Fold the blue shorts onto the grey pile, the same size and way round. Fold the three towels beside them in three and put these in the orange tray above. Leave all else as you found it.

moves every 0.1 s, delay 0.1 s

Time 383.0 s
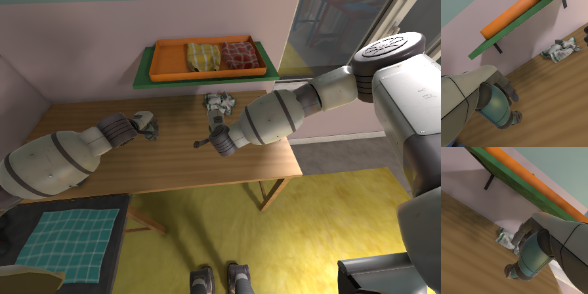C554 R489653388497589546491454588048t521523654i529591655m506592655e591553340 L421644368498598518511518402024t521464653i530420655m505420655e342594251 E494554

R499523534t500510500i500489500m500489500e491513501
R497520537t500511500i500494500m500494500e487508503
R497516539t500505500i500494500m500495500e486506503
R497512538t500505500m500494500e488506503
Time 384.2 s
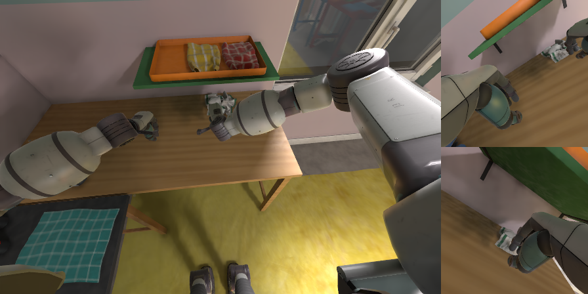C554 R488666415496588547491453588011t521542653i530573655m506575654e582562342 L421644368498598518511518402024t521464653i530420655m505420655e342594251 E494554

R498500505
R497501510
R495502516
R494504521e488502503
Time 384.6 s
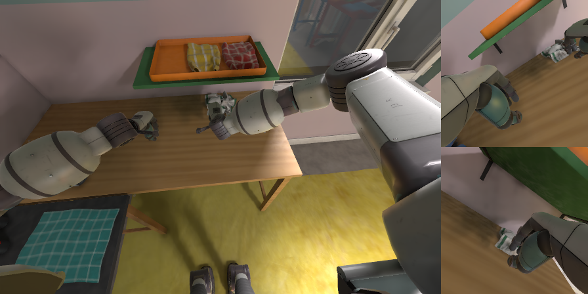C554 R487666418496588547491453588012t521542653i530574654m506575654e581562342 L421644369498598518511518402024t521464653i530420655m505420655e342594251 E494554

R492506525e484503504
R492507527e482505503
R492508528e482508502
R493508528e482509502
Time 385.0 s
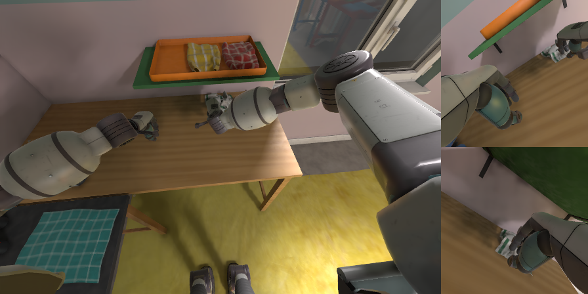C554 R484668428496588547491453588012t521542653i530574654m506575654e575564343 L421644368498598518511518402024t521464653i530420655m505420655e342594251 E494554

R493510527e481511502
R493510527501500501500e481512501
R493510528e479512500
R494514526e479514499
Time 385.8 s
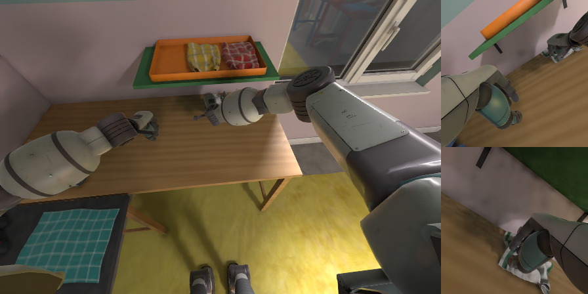C554 R479677448495588547492453588012t521542653i530575654m506575654e559573344 L421644369498598518511518402024t521464653i530420655m505420655e342594251 E494554

R500506505e498511497
R500502502
hold
hold
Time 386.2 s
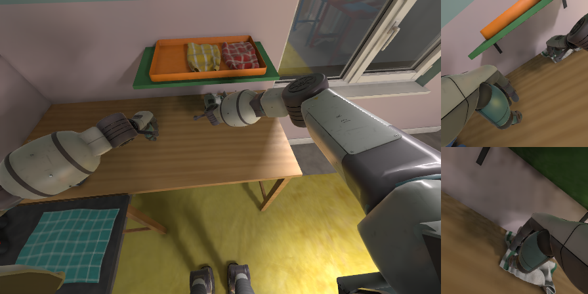C554 R479679450495588547492453588012t521542653i530575654m506575654e557577343 L421644368498598518511518402024t521464653i530420655m505420655e342594251 E494554

hold
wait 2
R500503500
R500506500
R500508499
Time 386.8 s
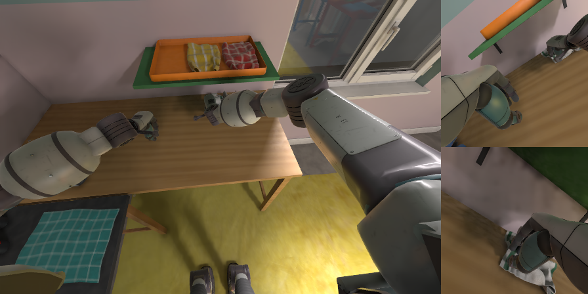C554 R479679450495588547492452588012t521542653i530575654m506575654e557578343 L421644368498598518511518402024t521464653i530420655m505420655e342594251 E494554

R500507500
R500505500
R500503500
R500503500
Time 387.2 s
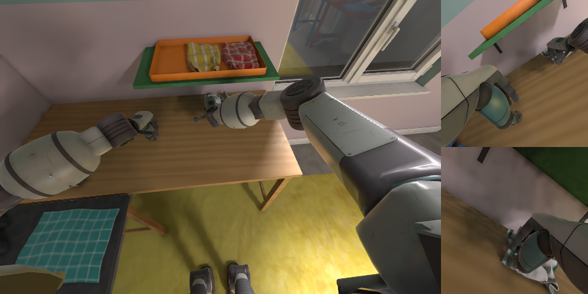C554 R479682450495588547492453588011t521543653i530575654m506575654e556580342 L421644369498598518511518402024t521464653i530420655m505420655e342594251 E494554

Rt500497500
hold
Rt500496501
hold
Rt500499501i500499500m500499500
Rt500503499i500496499m500498499
Rt501506499i500495499m500497499
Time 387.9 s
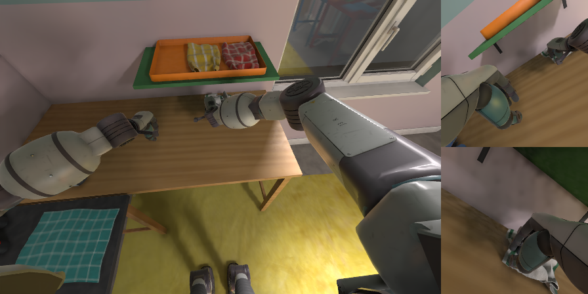C554 R479682450495588547492453588010t521544653i530574654m506575654e556580342 L421644369498598518511518402024t521464653i530420655m505420655e342594251 E494554

Rt500503499i500497499
Rt500499500
R499500499i500501500
R498501495500499500500t500497501
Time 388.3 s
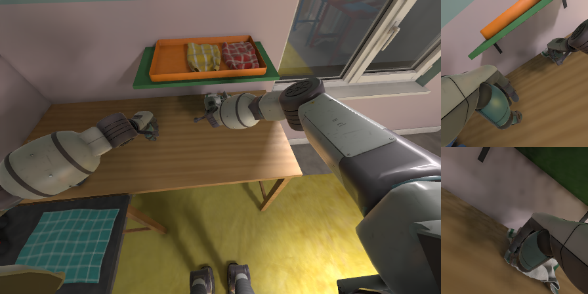C554 R479683450495588547492453588002t522548651i530570653m506572653e556580342 L421644368498598518511518402024t521464653i530420655m505420655e342594251 E494554

R496502491500498500500i500502501m500501501
R495503488500498500500t500497501
R494503486500498500500t500496501
R493503483499497500500t500493502i500502500m500502500
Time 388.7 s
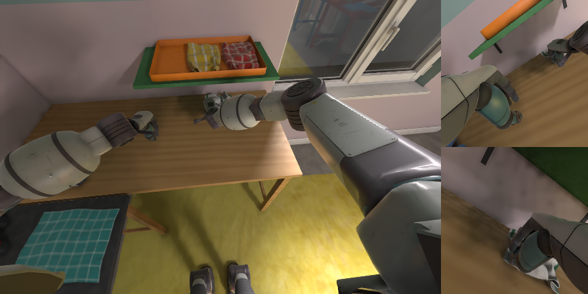C554 R478683447495588547490452587004t522548652i530572654m506572654e557580342 L421644369498598518511518402024t521464653i530420655m505420655e342594251 E494554

R500500500500500500500t499491502
Rt499490503
Rt499490502
Rt499492502
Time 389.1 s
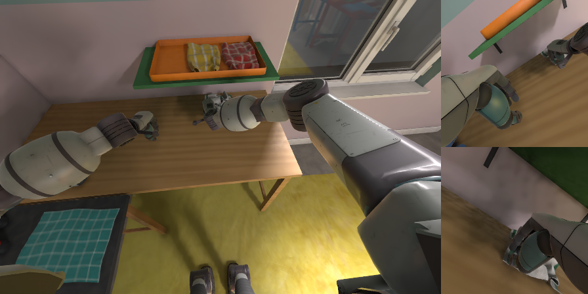C554 R477682446494588548489452587009t522544652i530574654m506574654e558580342 L421644369498598518511518402024t521464653i530420655m505420655e342594252 E494554

Rt499492502
Rt499491502
R500504499
R499503496500499500500
R497503491500498500500t499491502
R496503488t499490502
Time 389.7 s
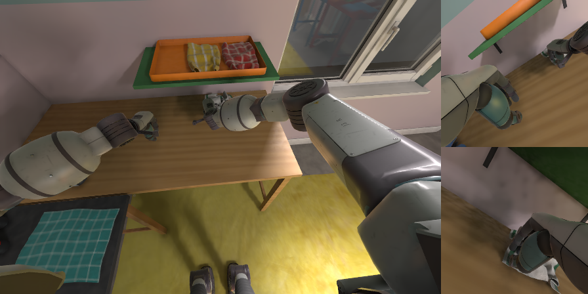C554 R477682446494588548489452587010t522544653i530574654m506574654e559580342 L421644369498598518511518402024t521464653i530420655m505420655e342594251 E494554

R495503484499497500500
R494503481499497499500t500490502
R493503480499496499500
R493503480500496500500t500490502
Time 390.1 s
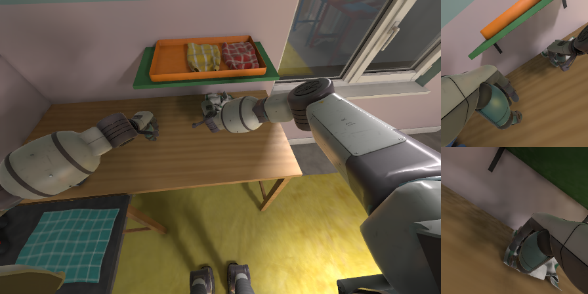C554 R475682440493588547486453587011t521542653i530574654m506574654e562580342 L421644369498598518511518402024t521464653i530420655m505420655e342594251 E494554

R494503480500496500500
R494503479499497500500t501491502
R494503479499497500500
R495503480499496500500
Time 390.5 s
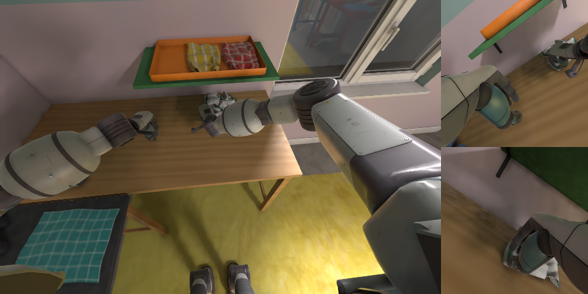C554 R472682432491588547482453586012t520541653i530574654m506574654e565580341 L421644368498598518511518402024t521464653i530420655m505420655e342594251 E494554

R495503480500495500500
R495503479500495500500
R495504479499495500500t501492501
R496503479499494500500
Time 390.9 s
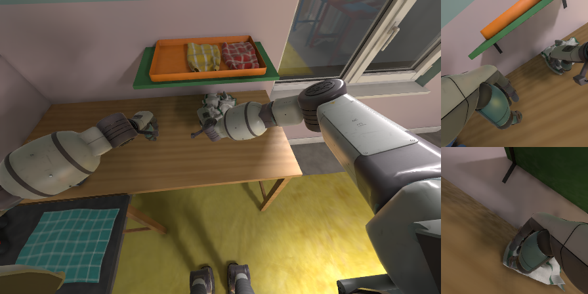C554 R470681424488588546477453585013t521540654i530574654m506574654e569580340 L421644368498598518511518402024t521464653i530420655m505420655e342594251 E494554

R497503479500494500500t501493501
R497503479500494500500
R497504479499494500500
R497503479499494500500t501495501
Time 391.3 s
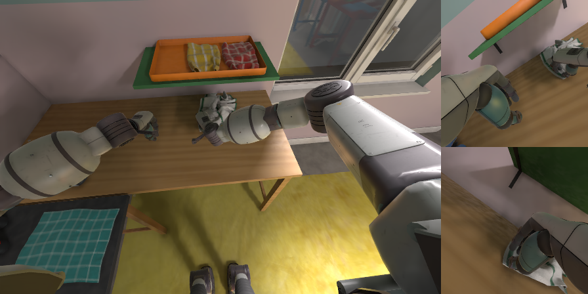C554 R468681416485588545470453583014t521540653i530574654m506574654e574580339 L421644368498598518511518402024t521464653i530420655m505420655e342594251 E494554

R497503478499494500500
R497503479500494500500
R498503480500495501500t501496501
R498504481500495501500
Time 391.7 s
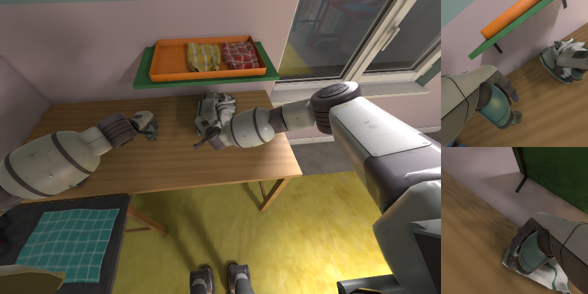C554 R467681408482588543464453581014t521540653i530574654m506574654e578580338 L421644368498598518511518402024t521464653i530420655m505420655e342594251 E494554

R499503485499496500500
R499503489499497500500t501496501
R500503493
R500503496500499500500
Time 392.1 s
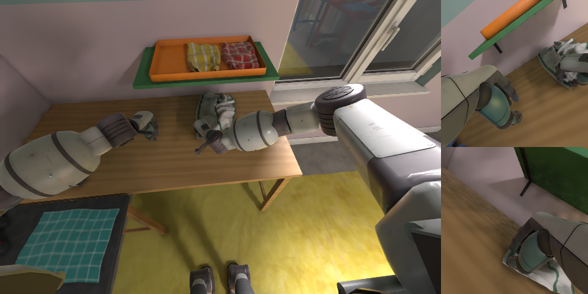C554 R466681402479588542460453579013t522541653i530574654m506574654e581581337 L421644369498598518511518402024t521464653i530420655m505420655e341594251 E494554

hold
Rt500496502
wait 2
R498503498
R495503497500501500500
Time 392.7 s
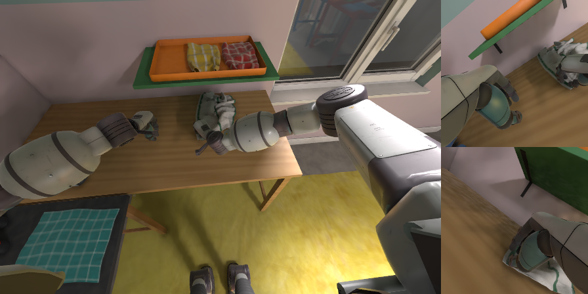C554 R466682401478588542459453578011t522542654i530574654m506574654e582581337 L421644369498598518511518402024t521464653i530420655m505420655e342594251 E494554

R492503494
R490503492500502500500
R488503491499502500500t501494500
R487503490499502500500
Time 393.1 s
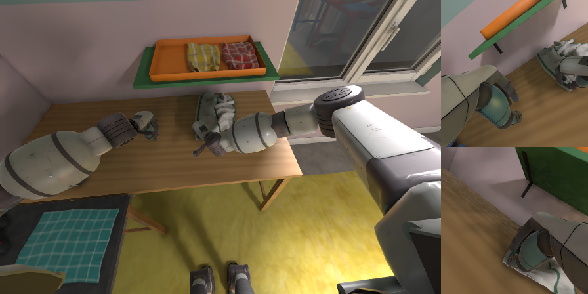C554 R464681399479588542460453579011t521542654i530574654m506574654e580582337 L421644368498598518511518402024t521464653i530420655m505420655e342594251 E494554

R486503490500502500500
R486503489500503500500
R485503489500503500500
R485503489500503500500
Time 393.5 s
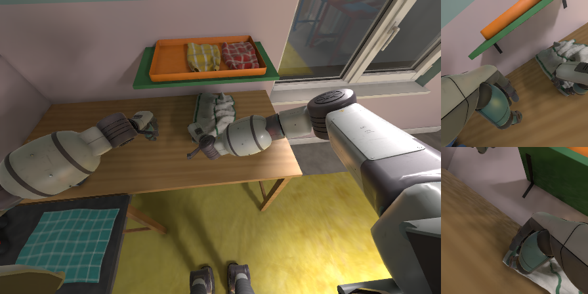C554 R459682395480588542463453580012t521541653i530574654m506574654e576585337 L421644369498598518511518402024t521464653i530420655m505420655e342594251 E494554

R485503489500502500500
R486503489500502500500
R488503491500502500500
R489503491500502500500t502496501
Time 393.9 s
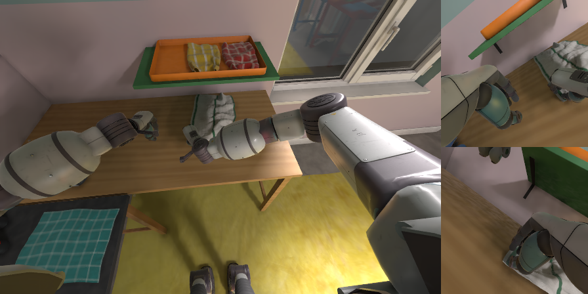C554 R453682391482588543465453581013t521541653i530574654m506574654e572588337 L421644369498598518511518402024t521464653i530420655m505420655e342594251 E494554

R491503493
R493503495500501500500t502496502
R496503498
hold
